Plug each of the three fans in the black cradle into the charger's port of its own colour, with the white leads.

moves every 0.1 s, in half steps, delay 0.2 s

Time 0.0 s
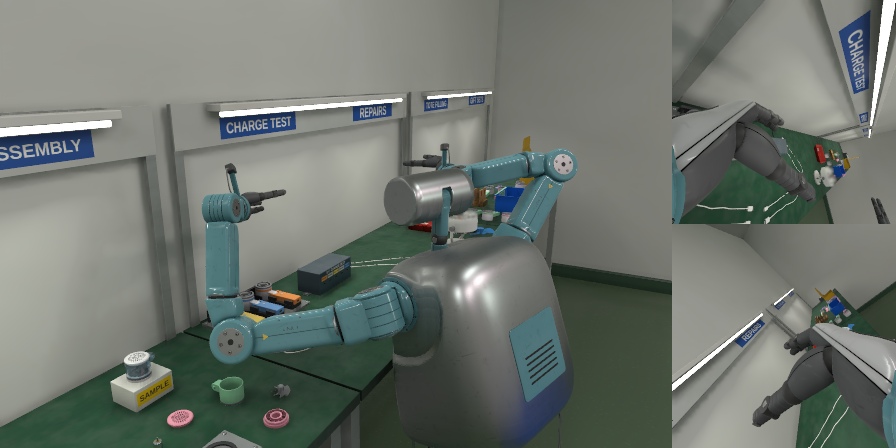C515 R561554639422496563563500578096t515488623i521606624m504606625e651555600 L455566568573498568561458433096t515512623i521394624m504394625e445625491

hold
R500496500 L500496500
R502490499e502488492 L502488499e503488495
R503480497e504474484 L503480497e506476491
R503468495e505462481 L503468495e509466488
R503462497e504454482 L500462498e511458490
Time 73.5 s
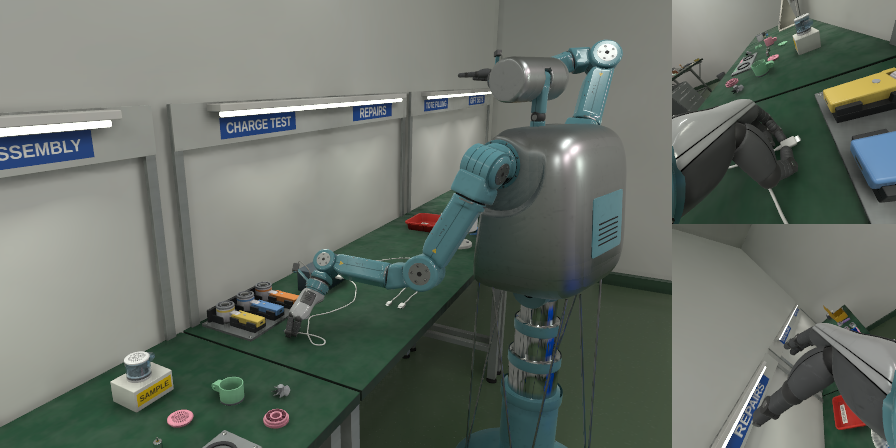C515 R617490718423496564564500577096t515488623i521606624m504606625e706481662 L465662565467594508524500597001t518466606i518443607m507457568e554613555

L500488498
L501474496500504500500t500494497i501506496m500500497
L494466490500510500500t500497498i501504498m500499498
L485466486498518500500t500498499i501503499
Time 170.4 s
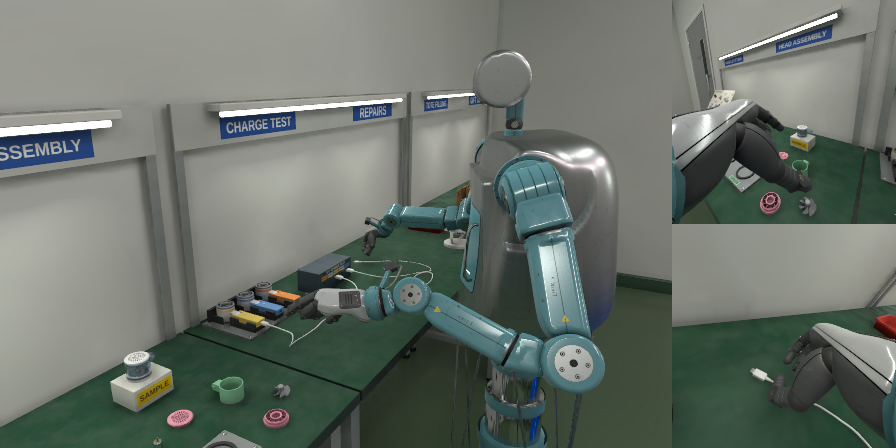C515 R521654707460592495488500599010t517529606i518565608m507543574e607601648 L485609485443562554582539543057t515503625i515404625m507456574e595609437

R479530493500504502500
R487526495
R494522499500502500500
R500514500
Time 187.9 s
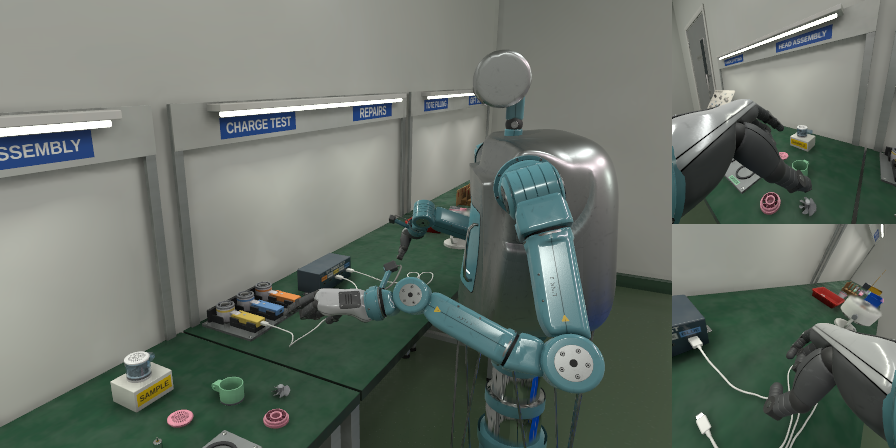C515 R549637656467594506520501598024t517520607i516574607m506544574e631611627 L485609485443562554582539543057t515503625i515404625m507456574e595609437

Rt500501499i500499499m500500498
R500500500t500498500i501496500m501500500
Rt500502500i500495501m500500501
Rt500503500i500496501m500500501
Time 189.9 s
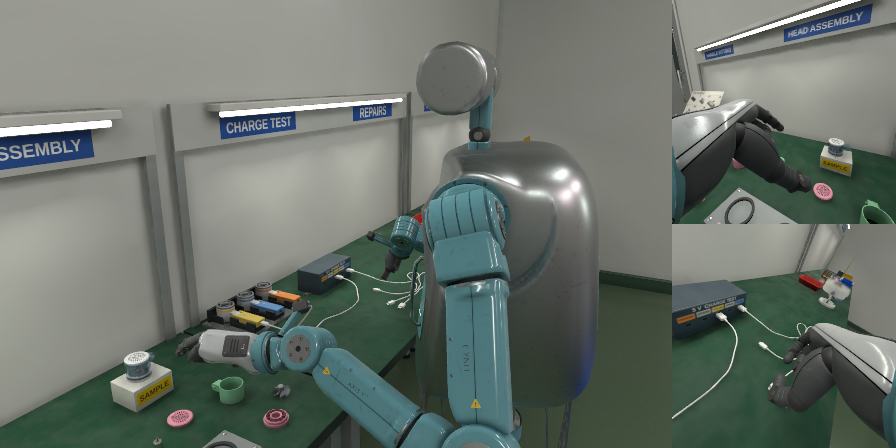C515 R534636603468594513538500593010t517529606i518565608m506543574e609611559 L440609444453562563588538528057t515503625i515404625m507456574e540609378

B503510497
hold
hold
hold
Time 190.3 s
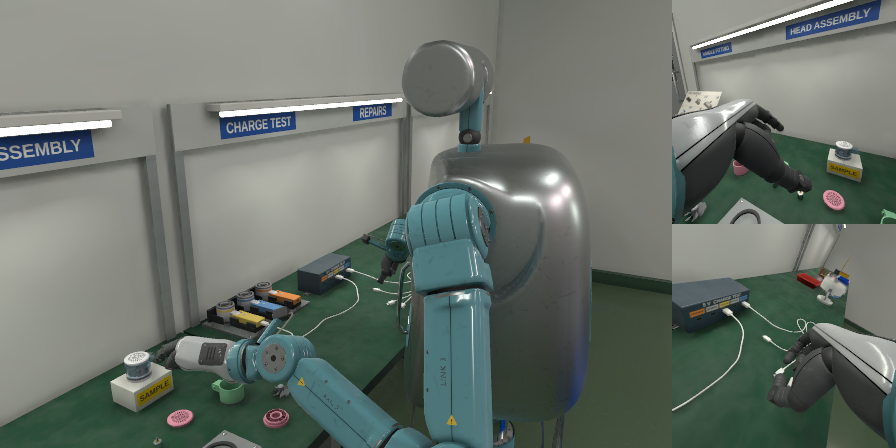C515 R532637599469594514539500592010t517529606i518565608m506543574e606611553 L436609441454562564588539526057t515503625i515404625m507456574e535609374

hold
hold
hold
R501502502
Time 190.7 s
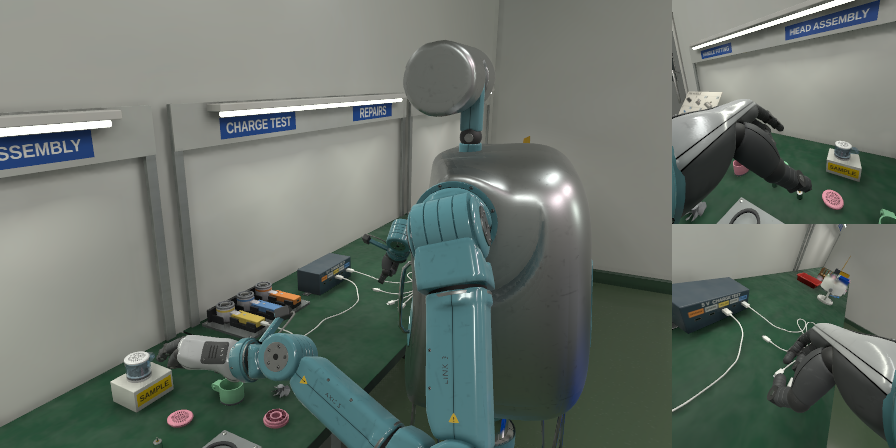C515 R532637599469594514539500592010t517529606i518565608m506543574e607611554 L436609442454562564588539526057t515503625i515404625m507456574e535609374

R503506515
R505512532501500502500
R511524558
R517534578501502504500
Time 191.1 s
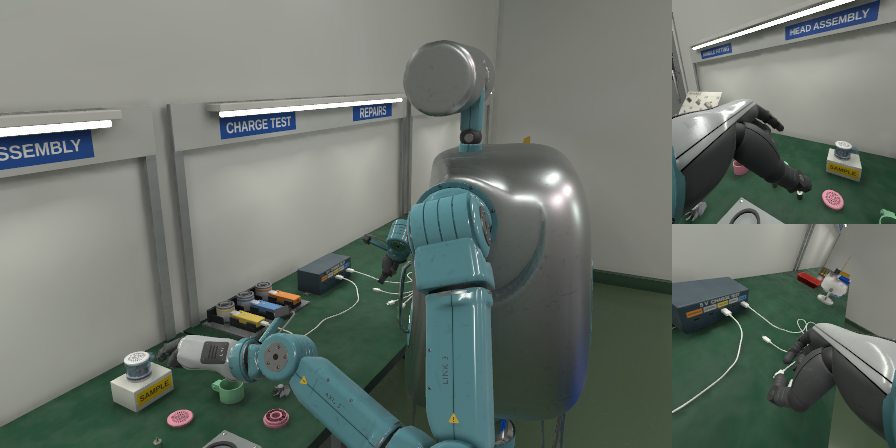C515 R533638602468594514539500592010t517529606i518565608m506543574e607610554 L436609441454562564588539526057t515503625i515404625m507456574e535609374

R518538590501502504500e509486523
R519538595503502505500e506484528
R518536590503502505500e500486527
R516534580503502505500e495490521
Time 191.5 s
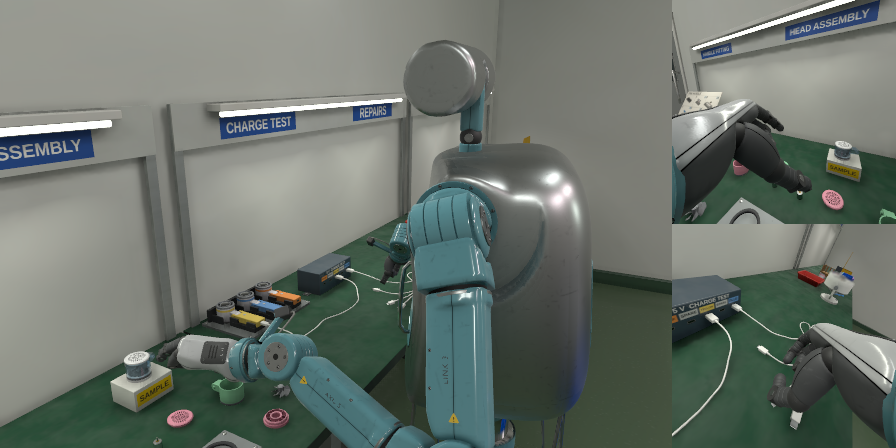C515 R536646620465593515540500592010t517529606i518565608m506543574e609608559 L436609441454562564588539526057t515503625i515404625m507456574e535609374

R511526558
R507516539501500502500
R502506519
R501502506
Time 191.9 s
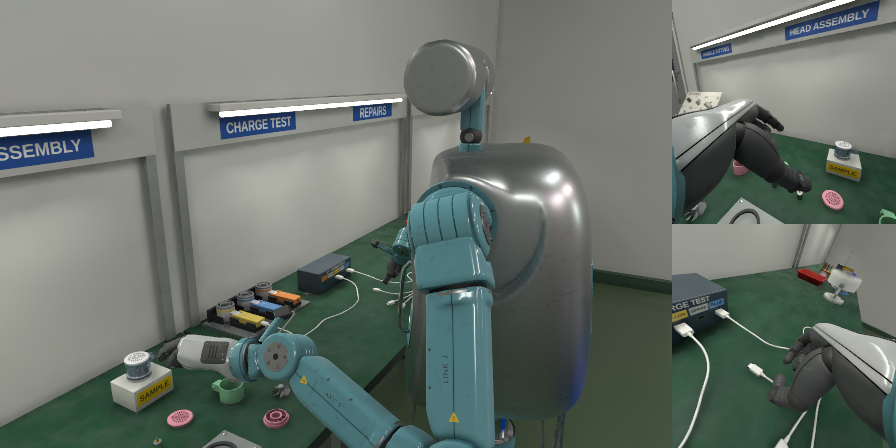C515 R539651633463592516541500591010t517529606i518565608m506543574e608606562 L436609442454562564588539526057t515503625i515404625m507456574e535609374

hold
hold
R496506499500504500500
R487514501500510500500
R478522505500516500500
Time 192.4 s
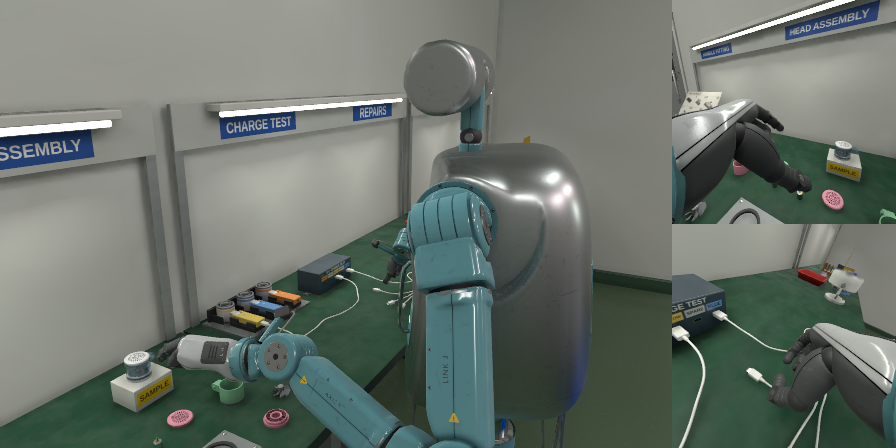C515 R538652634463591517542500591010t517529606i518565608m506543574e607606562 L436609441454562564588539526057t515503625i515404625m507456574e535609374

R471528510502520500500
R471532508502520500500
R476530505500516500500
R485526503
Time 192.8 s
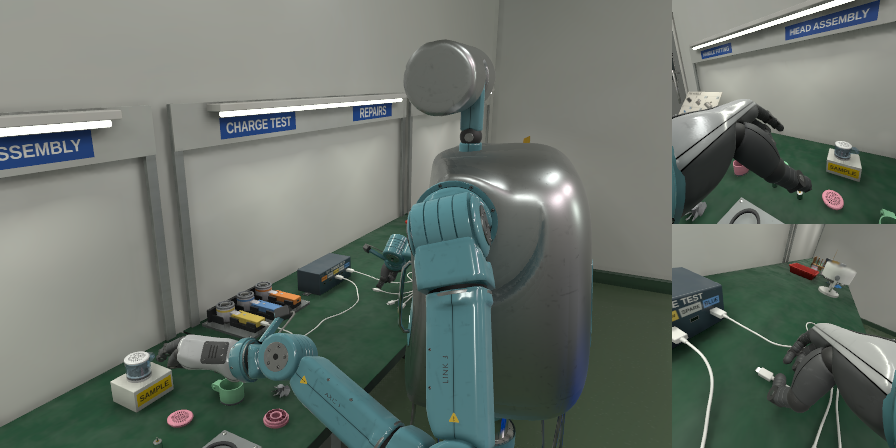C515 R533657636465591522553500585010t517529606i518565608m506543574e596611562 L436609442454562564588539526057t515503625i515404625m507456574e535609374

R494522501500504500500
R500516500
R500510500
hold
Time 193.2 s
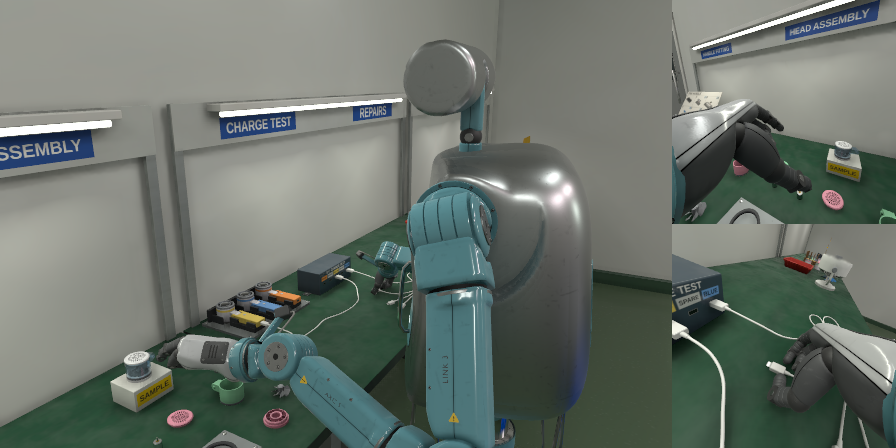C515 R531662636466591523557500582010t517529606i518565608m506543574e592612561 L436609441454562564588539526057t515503625i515404625m507456574e535609374

hold
Rt500502501i500498501
Rt500504501i500495501
hold
Rt500504500i501495500
Ri501495500
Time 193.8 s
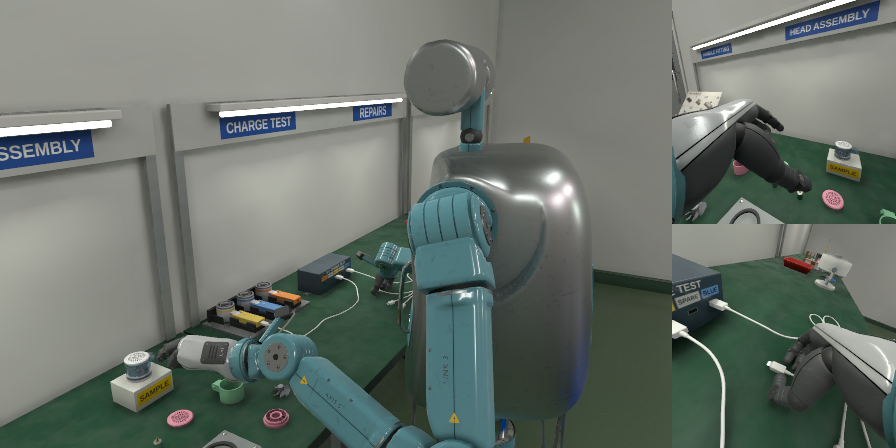C515 R531662636466591524557500582007t518531606i518562608m506543574e592612561 L436609441454562564588539526057t515503625i515404625m507456574e535609374

Ri501495500
Rt500498500i500499500
Rt500501499i500497498m500500499
Rt500505497i501495496m500500497
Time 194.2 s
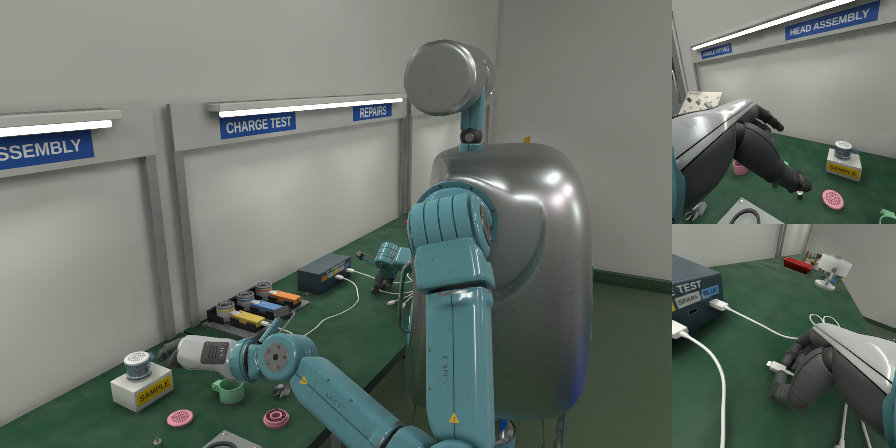C515 R531662636466591524557500582002t518533606i519558608m506543574e592612561 L436609441454562564588539526057t515503625i515404625m507456574e535609374

R500506498t500507497i501493496
Rm500500497
Rt500507497i501492497m500500497
Rm500500497
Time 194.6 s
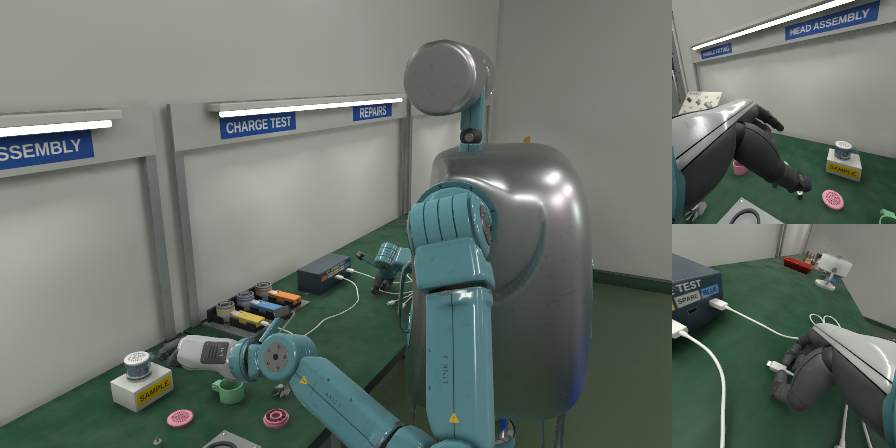C515 R531662636466591524557500582002t518534605i519558607m506544572e592612561 L436609441454562564588539526057t515503625i515404625m507456574e535609374

Rm500500497
hold
Rm500500497
R502504499
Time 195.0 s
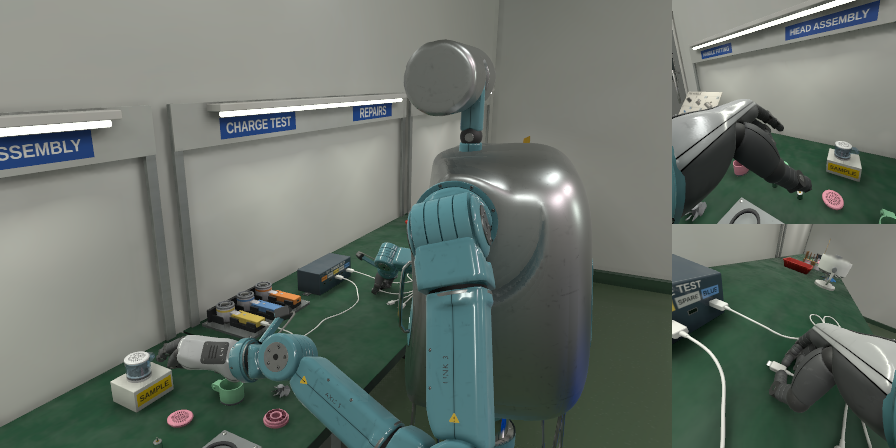C515 R531662636466591524557499582002t518534606i518558607m506544568e592612561 L436609441454562564588539526057t515503625i515404625m507456574e535609374

R500500498m500500497
R499492498e507496506
R495480495
R488470489t500505498i501494497m500501498
R478466480t500503499i501496498
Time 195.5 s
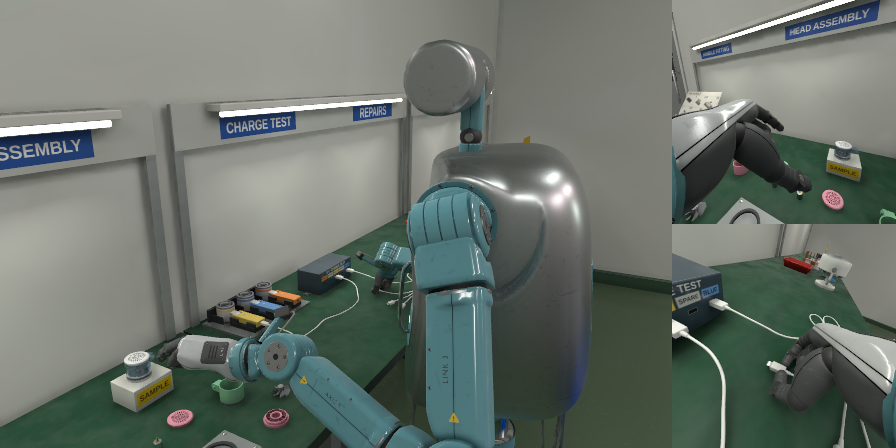C515 R531661636467591523557500582002t518534606i518557608m506544564e592612562 L436609442454562564588539526057t515503625i515404625m507456574e535609374

R466470469500498500500m500501499
R456474461
R451478456500498500500m500500501
R447478453502498499500
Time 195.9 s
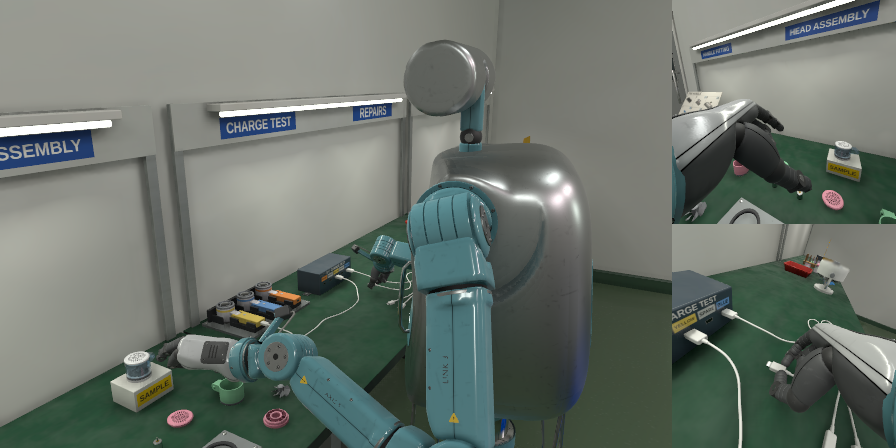C515 R525654631466591523556500583002t518534606i519557608m506545563e589613560 L436609441454562564588539526057t515503625i515404625m507456574e535609374

R446484450e465510490
R445488448e462508489
R443494445500498500500
R444496442
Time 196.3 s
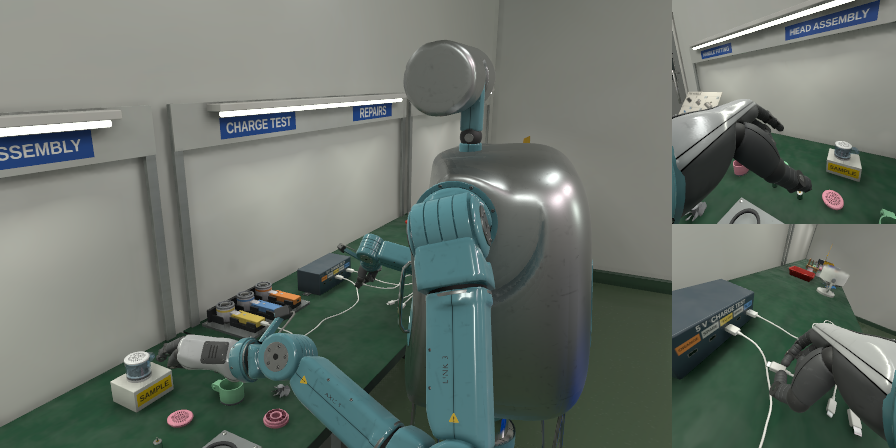C515 R514650621467591524555498583002t518534606i519557608m506545564e582615558 L436609441454562564588539526057t515503625i515404625m507456574e535609374

R444500440500498500500
R442500439500498500500
R442500441500498500500
R442500439502498500500e456502479
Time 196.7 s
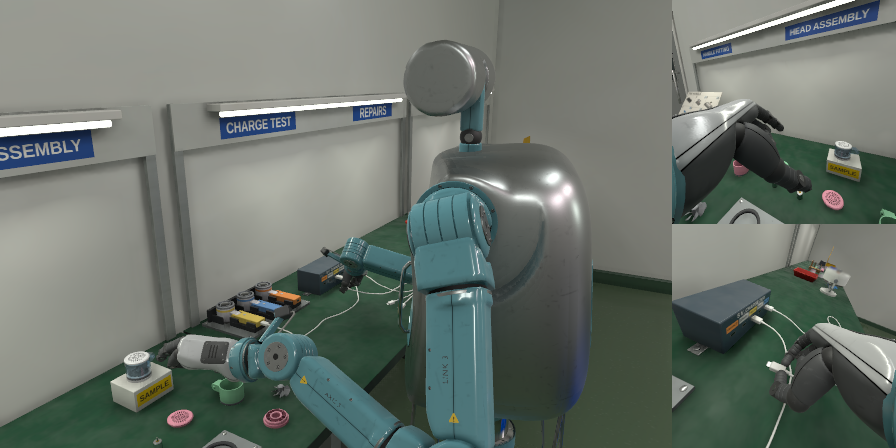C515 R502650608466591524554498584002t518534606i519557608m506545564e572617552 L436609441454562564588539526057t515503625i515404625m507456574e535609374

R444502442502496499500
R445504446
R444508452
R445510456
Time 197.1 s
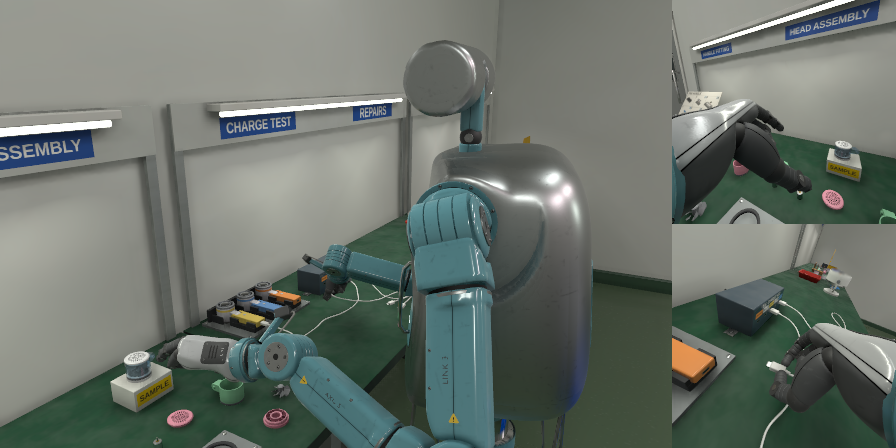C515 R490650596467591524553497585002t518534606i519557608m506545564e562617547 L436609442454562564588539526057t515503625i515404625m507456574e535609374

R446512460500498500500
R447514463
R449516465500498500500
R451514466500498500500
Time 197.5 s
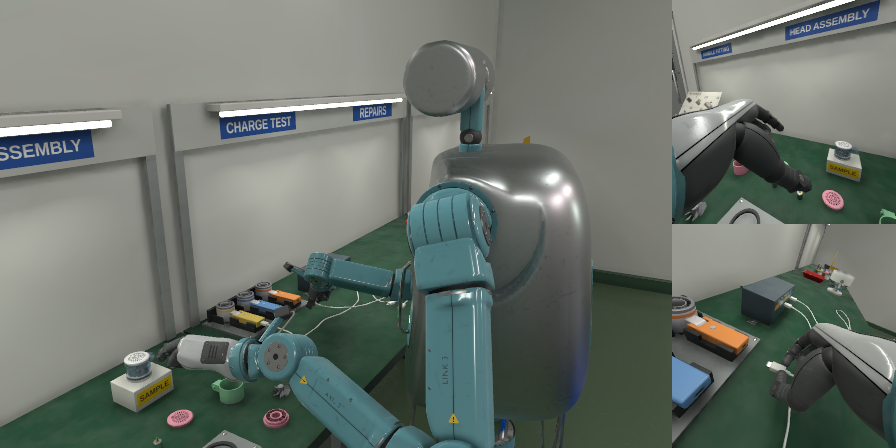C515 R478652587467591524552496585002t518534606i519557608m506545564e552615542 L436609441454562564588539526057t515503625i515404625m507456574e535609374

R457510471
R470508479
R484504488502500500500
hold
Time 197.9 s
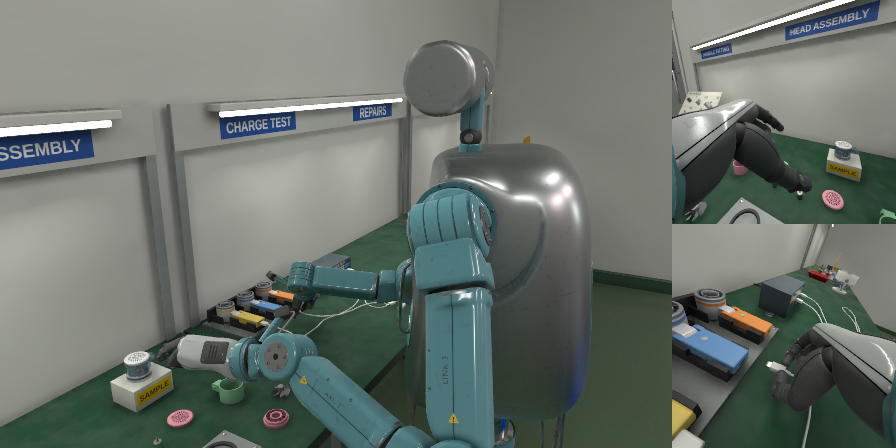C515 R469655580467591524551496586002t518534606i519557608m506545564e544612538 L436609441454562564588539526057t515503625i515404625m507456574e535609374

R498500500
hold
hold
R493500504498504500500
R484500508498510501500
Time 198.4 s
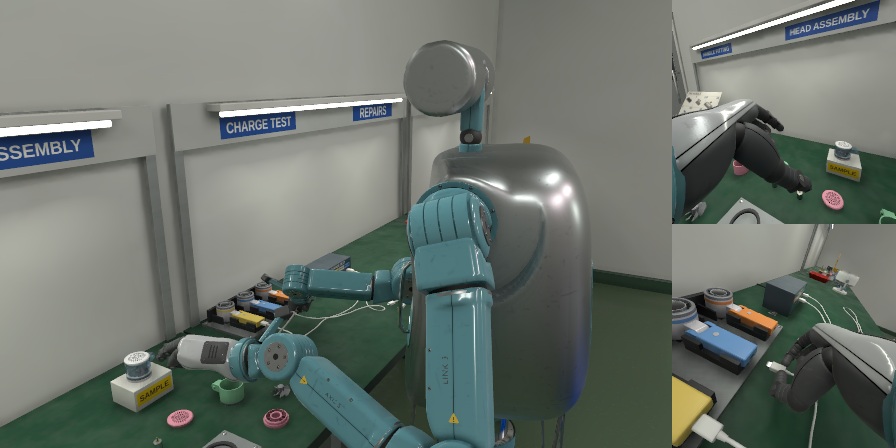C515 R467655579467591525551496586002t518534606i519557608m506545564e543612538 L436609442454562564588539526057t515503625i515404625m507456574e535609374

R477500511498510501500
R479500511498506501500
R481500510e478482513
R488500507500502500500e486486517
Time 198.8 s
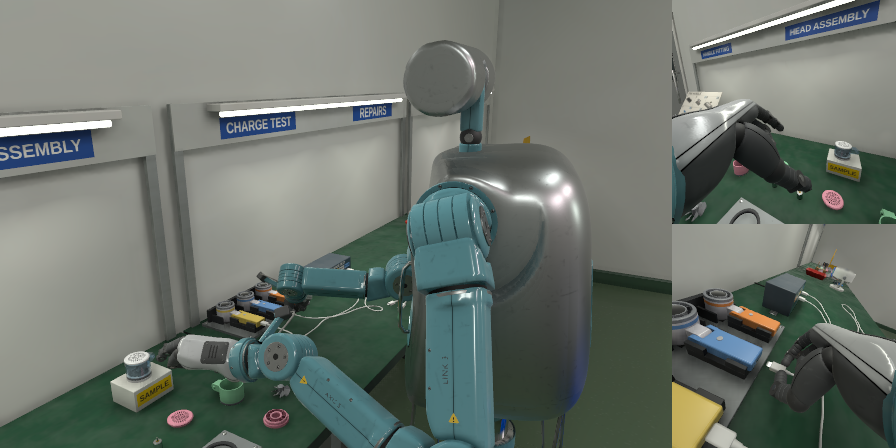C515 R464655581467591525556497583002t518534606i519557608m506545564e537608538 L436609441454562564588539526057t515503625i515404625m507456574e535609374

R492500506e490490514
Re495496511
hold
Rt501504498i501495497m500500499
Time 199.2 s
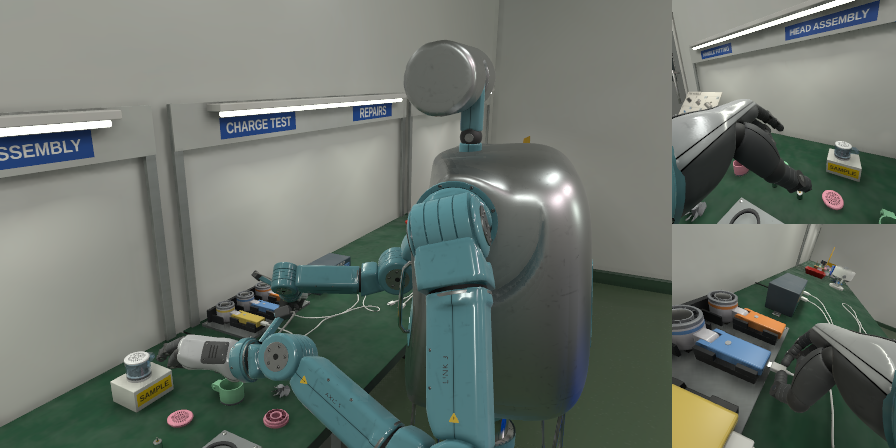C515 R462655582468591525557497582002t517534606i519558608m506545564e535606541 L436609441454562564588539526057t515503625i515404625m507456574e535609374

Rt501505498i501494497
Rt501506497i501493496
R496500501t501507497i501492496
hold
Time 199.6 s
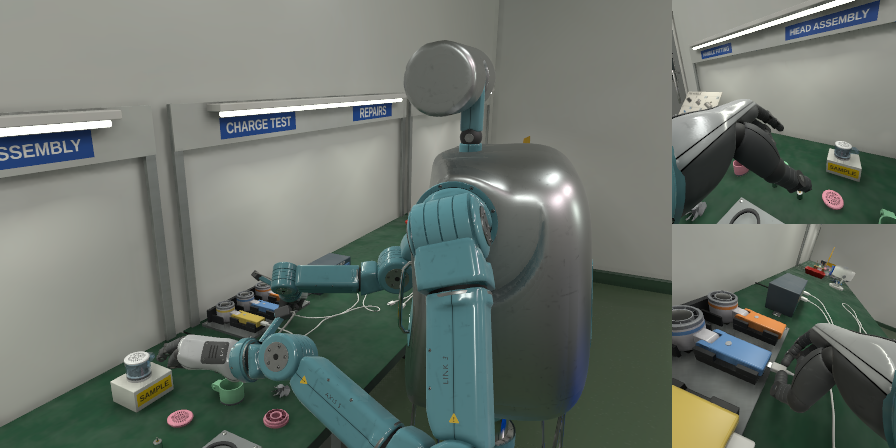C515 R462655582468591525557497582002t517534606i519557608m506545563e535606541 L436609441454562564588539526057t515503625i515404625m507456574e535609374

Rt502507496i502492495
R498498501t503513493i503487492m500500501
Rt504521487i505480485
Rt504524484i506477482
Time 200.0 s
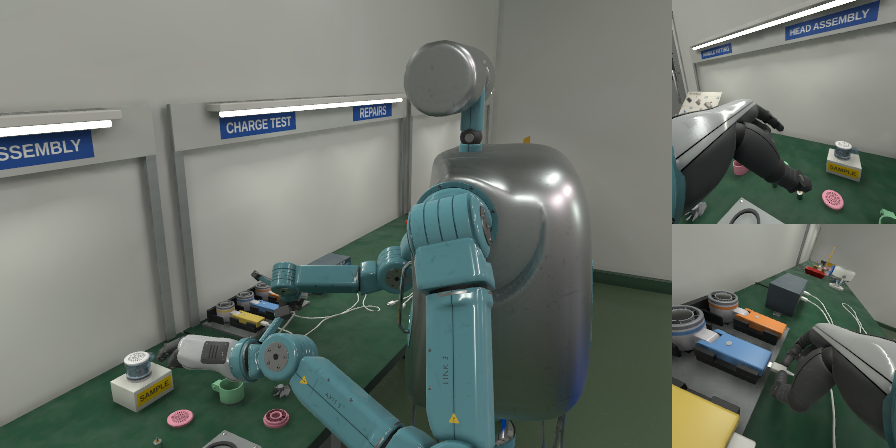C515 R461655582468591525557497582002t517534606i519558608m506545563e534606541 L436609441454562564588539526057t515503625i515404625m507456574e535609374

R495498503t504525484i506476482
R493498504499502498500m500500499
R490498506499504498500t504525483
R488496505i506476481
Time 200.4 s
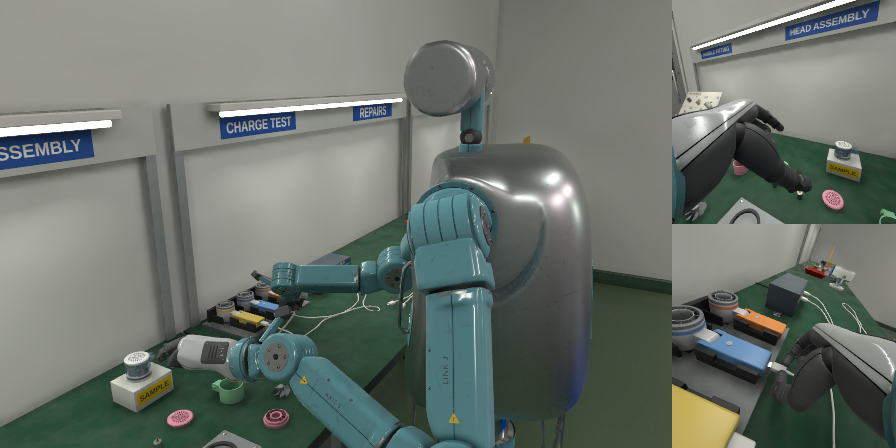C515 R461655583468591525557497582002t517534606i518557608m506545564e534605541 L436609441454562564588539526057t515503625i515404625m507456574e535609374

R486496505500502500500
R488498505
hold
hold
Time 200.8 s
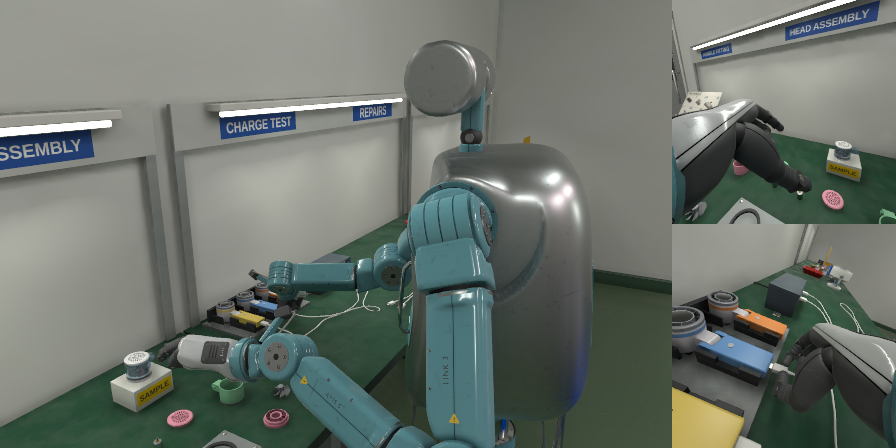C515 R461655583470592525559497581001t515535606i518558609m506545563e531604541 L436609441454562564588539526057t515503625i515404625m507456574e535609374

hold
R490498506497504503500
R488498505497506505500
R488498505501506504500
R488498507505506503500
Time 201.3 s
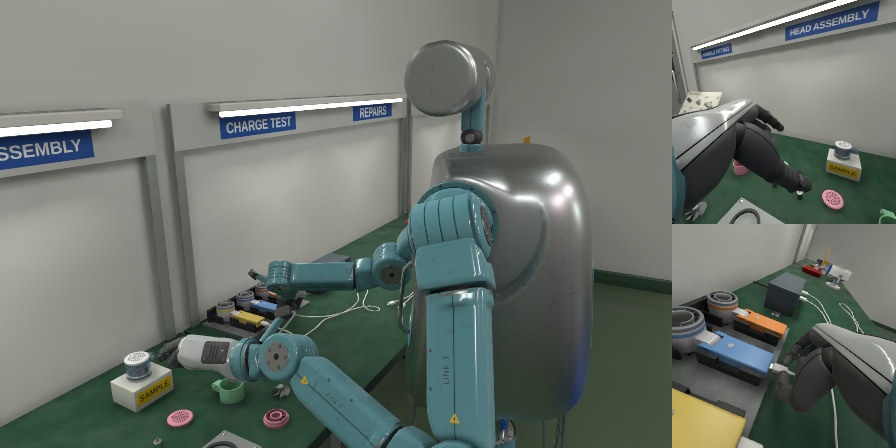C515 R460655583470592525561499579001t515535606i518558609m506545563e531603541 L436609441454562564588539526057t515503625i515404625m507456574e535609374

Re486486509
R488498505
hold
R493498504498500501500
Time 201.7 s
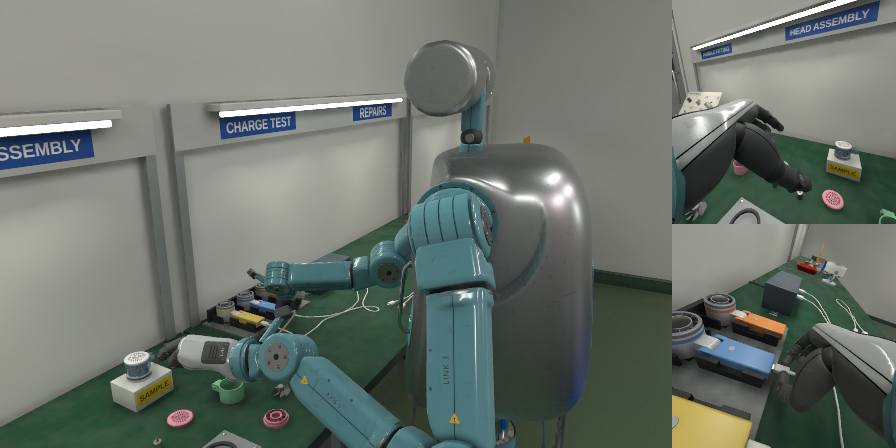C515 R459655583469591528563498577001t515535606i518558609m506545563e529601542 L436609441454562564588539526057t515503625i515404625m507456574e535609374

Rt507524484i506476480
hold
hold
R493498504497500495500
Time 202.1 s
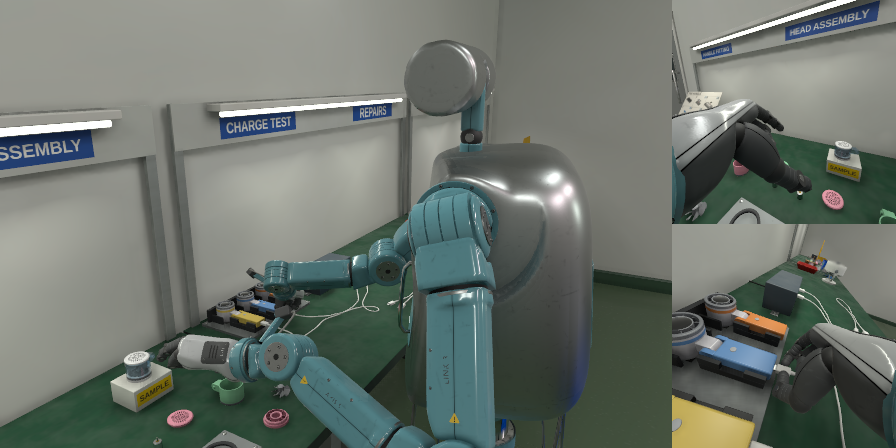C515 R459655584469591527564499577001t515535606i518558609m506545563e529601542 L436609441454562564588539526057t515503625i515404625m507456574e535609374

R493498504494500492500
R493498504501500504500
R493500504508500516500
R492498506501500506500
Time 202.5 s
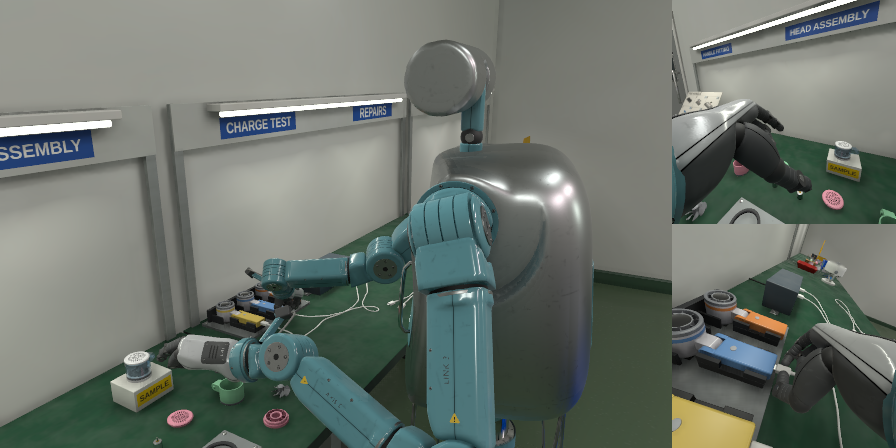C515 R459655583470592526564499577001t515535606i518558609m506545563e528601542 L436609441454562564588539526057t515503625i515404625m507456574e535609374

R492498506490498491500
R490498506496498499500
R492498506507500514500t508524484i506476479
R492498506504500509500
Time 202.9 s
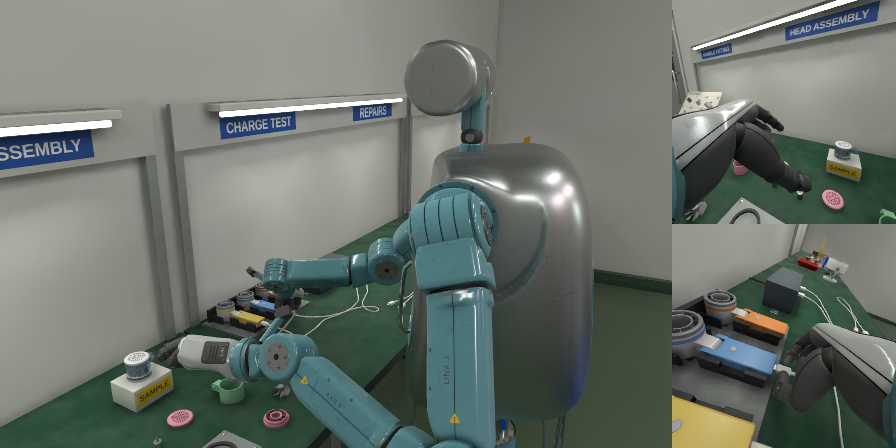C515 R459655584469592524564501577001t515535606i518558609m506545563e529601542 L436609441454562564588539526057t515503625i515404625m507456574e535609374

R490496508495500497500
R490496508494500492500
hold
hold
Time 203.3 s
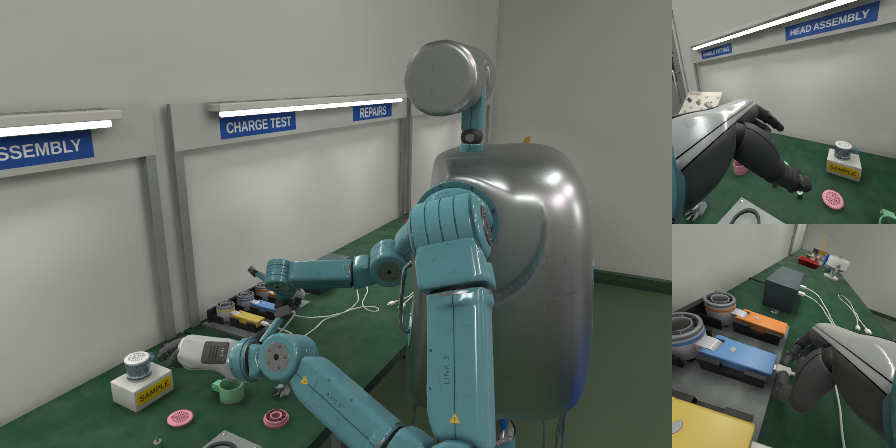C515 R459655584468592524564502577001t515535606i518558609m506545563e529601542 L436609441454562564588539526057t515503625i515404625m507456574e535609374

R490498506495500495500
R490498508494500492500
R490498508501500504500
R493498504508500516500
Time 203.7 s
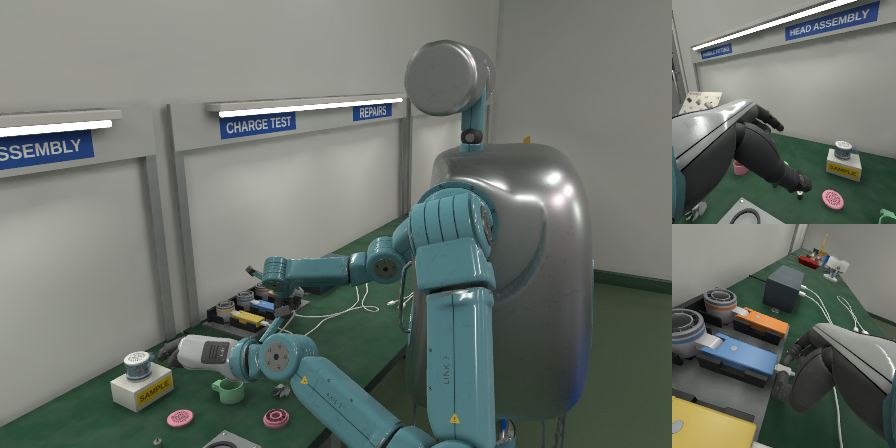C515 R459655584472593521564502577001t516535606i519558609m506545563e527599543 L436609441454562564588539526057t515503625i515404625m507456574e535609374

R492498506503502507500
R490496508492502490500
R490496506497500497500
R490498506507500514500
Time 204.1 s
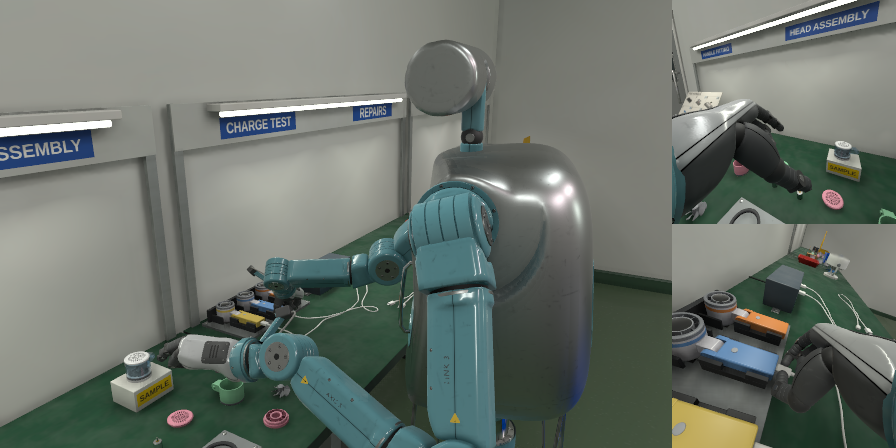C515 R459655584470593522565503576001t516535606i519558609m506545563e527599542 L436609441454562564588539526057t515503625i515404625m507456574e535609374

R492498506505500512500
R490498508498500500500
R490498506495502495500
R490496506
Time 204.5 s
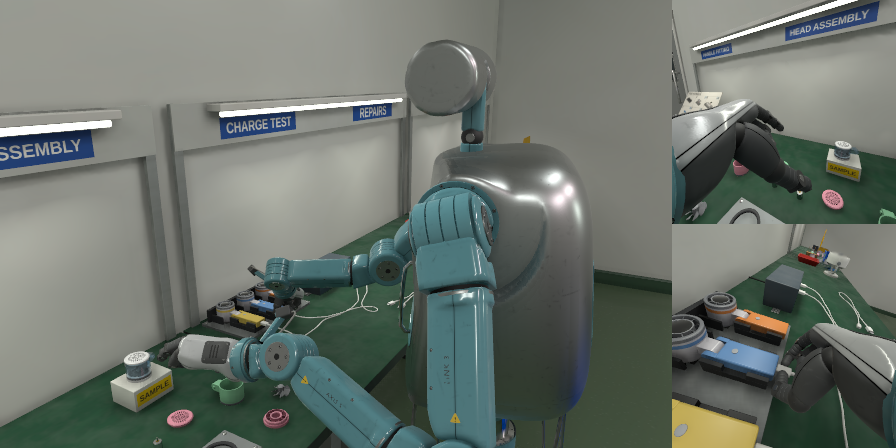C515 R458655584467591523565504576001t516535606i518558609m506545563e528601542 L436609441454562564588539526057t515503625i515404625m507456574e535609374

hold
hold
R490498508500496502500t508525484i506476480
hold
R490498508501496502500
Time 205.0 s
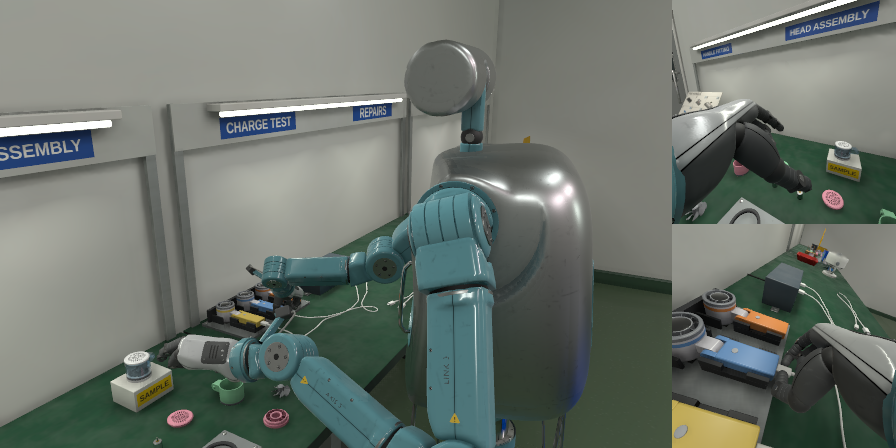C515 R458655584469592522565504576001t516535606i518558609m506545563e528600542 L436609441454562564588539526057t515503625i515404625m507456574e535609374

R489498510
R489498510500498500500
hold
hold
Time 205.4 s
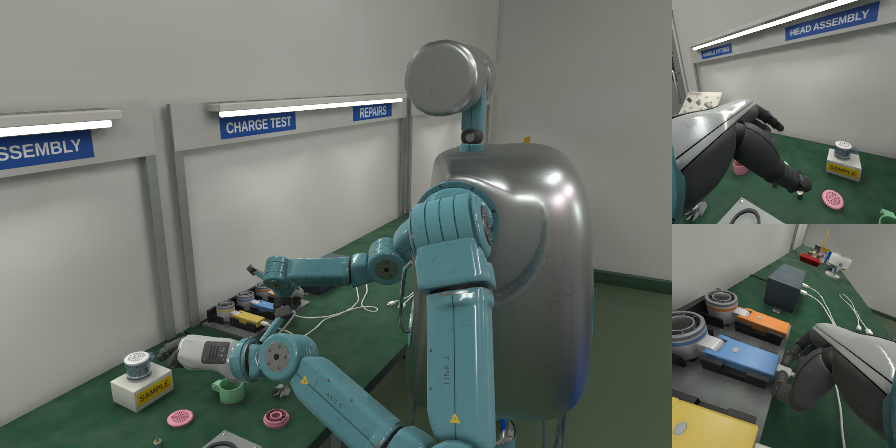C515 R458655584468592522564504577002t516535606i518557609m506545563e528601543 L436609441454562564588539526057t515503625i515404625m507456574e535609374

R495498505e502500509
R500500500t507520489i505481486
Rt502507497i501493496
Rt500499500i500501500
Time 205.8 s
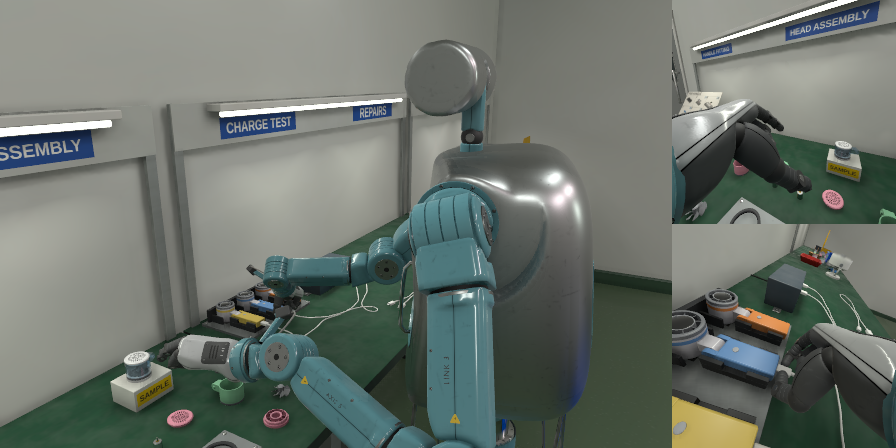C515 R458655584468592522563504577002t517535606i518557609m506545563e529601543 L436609441454562564588539526057t515503625i515404625m507456574e535609374

hold
Rt500498500i500502500
Rt500497500i500503500
Rt500494500i499507500m500500502
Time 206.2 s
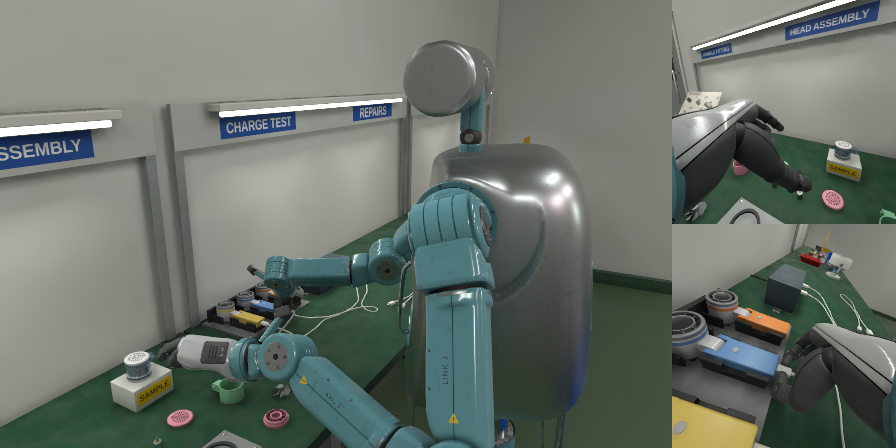C515 R458655584468592522563504577004t516533606i518559609m506545563e529601543 L436609441454562564588539526057t515503625i515404625m507456574e535609374

Ri499506499m500499506
Rt501498500
Rm500500506
R502500499t501501500m500500506
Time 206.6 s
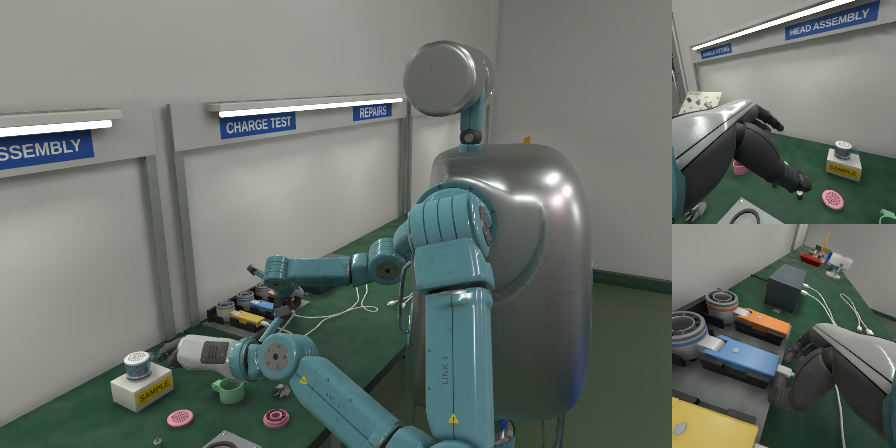C515 R458655584468592522563504577012t516528606i517565608m506544568e529601543 L436609441454562564588539526057t515503625i515404625m507456574e535609374

R505500497
R509502496m500500503
hold
hold
